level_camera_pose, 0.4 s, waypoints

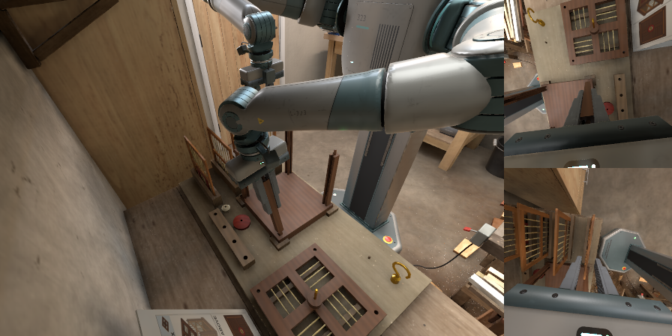R 8 390 721, 0 100 0, 84 0 54, 32. L 7 456 384, 16 99 -4, -83 12 -55, 18. Base. Camera 623, -6 65 76, 100 9 0
R502597430500600500584500554032 L502614346516599496417512445018 B500500500

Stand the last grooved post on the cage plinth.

L502615346511599497417508445000
